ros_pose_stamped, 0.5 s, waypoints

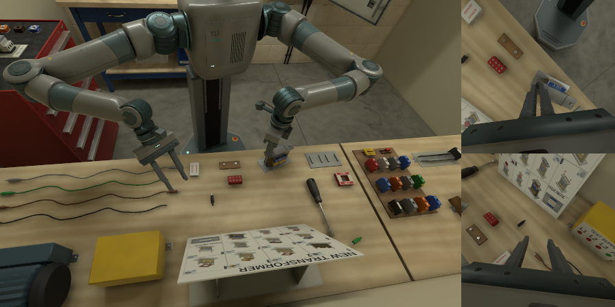R 533 -341 112, 53 21 -82, 36 -93 0, 50. L 524 27 101, -1 0 -100, -63 77 0, 9. Base. Camera 900 -340 775, -51 27 -82, 38 92 6
right_pose: {position: {x: 0.5327, y: -0.3411, z: 0.1121}, orientation: {x: -0.938, y: -0.175, z: -0.295, w: 0.055}}
right_gripper: {position: 0.0497}
left_pose: {position: {x: 0.5237, y: 0.0266, z: 0.1013}, orientation: {x: 0.336, y: -0.942, z: -0.001, w: 0.004}}
left_gripper: {position: 0.0090}
base: {forward: 0.0000, left: 0.0000, turn_left: 0.000}

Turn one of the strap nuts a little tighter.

right_pose: {position: {x: 0.5327, y: -0.3412, z: 0.1119}, orientation: {x: -0.938, y: -0.175, z: -0.295, w: 0.055}}
left_pose: {position: {x: 0.5243, y: 0.0265, z: 0.1014}, orientation: {x: 0.334, y: -0.943, z: -0.003, w: 0.001}}
left_gripper: {position: 0.0240}
base: {forward: 0.0000, left: 0.0001, turn_left: 0.000}
